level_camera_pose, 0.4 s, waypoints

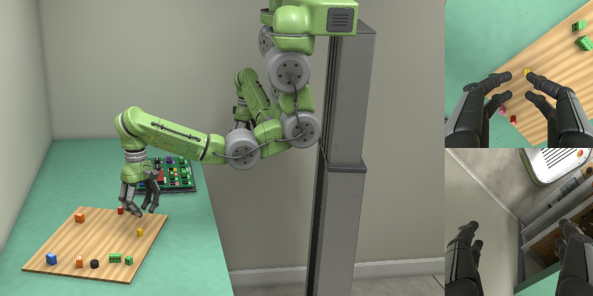R 100 762 2021, 0 100 0, -54 0 -84, 126, tips 18 -74 147, 18 74 147, -18 74 147, -18 -74 147. L -217 722 1346, 7 100 -7, -73 0 -68, 22, tips 18 19 146, 18 -19 146, -18 -19 146, -18 19 147. Base. Camera 805, 1 37 93, 100 -2 0
R525690755500600500446500416126t500500500i500500500m500500500r500500500 L446680587507600493427500432022t500500500i500500500m500500500r500500500 B500500500

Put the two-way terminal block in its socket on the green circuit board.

L446685545509599495449500414022i500501500
